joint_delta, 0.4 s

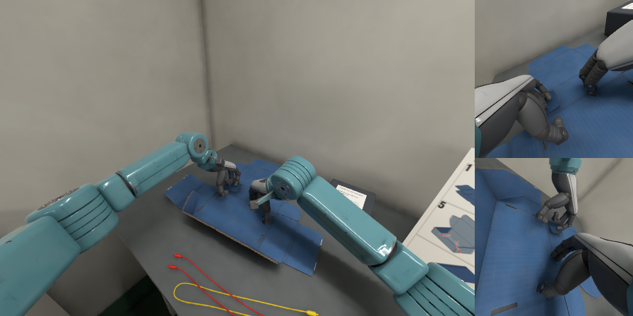R joints 73 9 -53 85 34 -80 30, 626 1 817, 1 0 -100, 90 43 1, 62, tips 15 8 124, 21 85 125, 4 86 125. L joints 88 17 -63 51 77 -65 10, 699 97 815, -23 -22 -95, -91 40 13, 26, tips 16 -19 106, 16 -76 108, 6 -43 75. Torso joints 169. Base. Head 8 31. Camera 217 12 1244, 85 11 -52, 13 -99 0

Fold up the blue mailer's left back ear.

R481504491495488519502505t503497500m499506502 L530485552433561465397499t500500500i500500499m500500500 T499 B500500500
